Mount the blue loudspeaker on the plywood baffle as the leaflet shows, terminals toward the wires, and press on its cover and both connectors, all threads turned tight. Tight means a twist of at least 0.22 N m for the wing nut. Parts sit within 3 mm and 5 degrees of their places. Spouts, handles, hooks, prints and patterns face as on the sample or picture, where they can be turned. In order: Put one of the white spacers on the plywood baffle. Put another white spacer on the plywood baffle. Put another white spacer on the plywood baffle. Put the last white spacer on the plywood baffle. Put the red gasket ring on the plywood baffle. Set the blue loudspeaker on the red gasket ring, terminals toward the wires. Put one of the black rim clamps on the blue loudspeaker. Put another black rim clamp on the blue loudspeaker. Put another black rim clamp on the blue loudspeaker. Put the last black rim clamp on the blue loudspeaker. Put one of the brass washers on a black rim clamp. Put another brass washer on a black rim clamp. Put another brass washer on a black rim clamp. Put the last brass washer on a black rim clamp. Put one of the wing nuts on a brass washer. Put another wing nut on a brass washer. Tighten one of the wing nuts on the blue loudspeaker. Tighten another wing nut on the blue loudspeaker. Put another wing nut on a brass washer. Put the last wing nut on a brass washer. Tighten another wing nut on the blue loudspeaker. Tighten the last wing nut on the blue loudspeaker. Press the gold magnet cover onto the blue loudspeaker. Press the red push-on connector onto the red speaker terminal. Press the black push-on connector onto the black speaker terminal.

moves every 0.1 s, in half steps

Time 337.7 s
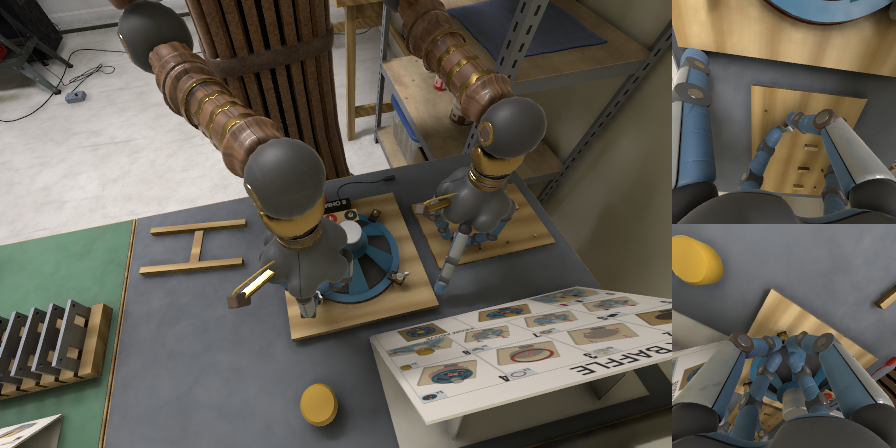C556 R486632305500600501498499600017t500482679i518500679m500518679r482500679e422566388 L557647340500600500409500541016t500518680i628500672m500482680r374500673e530568440

Li497500502r497500498
Li498500501
L499502504i498500501
L499496504i499500500
L499490504i498500501
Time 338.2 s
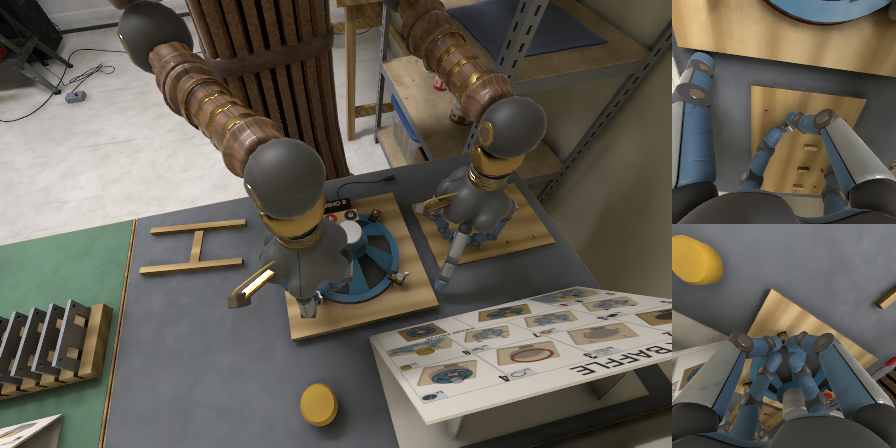C556 R486632305500600501498499600017t500482679i518500679m500518679r482500679e422566388 L557647340500600500409500541016t500518680i623500674m500482680r374500673e530568440

L499484502i498500501
L499482502
hold
Li498500501
